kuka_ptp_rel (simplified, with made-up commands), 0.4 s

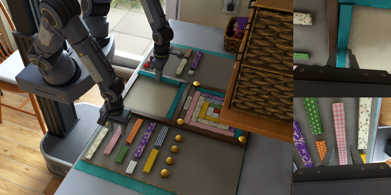R joints -1 34 -19 117 -20 26 93, 390 -286 780, 0 0 -100, -100 0 0, 41. L joints -28 49 -14 103 -11 39 28, 435 69 796, -5 0 -100, 0 -100 0, 24. Torso joints 470. Camera 785 -948 1716, -27 66 -70, 93 37 -1

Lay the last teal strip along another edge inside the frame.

R: PTP_REL {A1 0.38, A2 0.99, A3 -0.01, A4 -0.18, A5 0.06, A6 -0.88, A7 -0.11}
L: PTP_REL {A1 -0.32, A2 0.56, A3 -0.70, A4 0.48, A5 -0.55, A6 -2.29, A7 0.44}
L: GRIP(0.5)
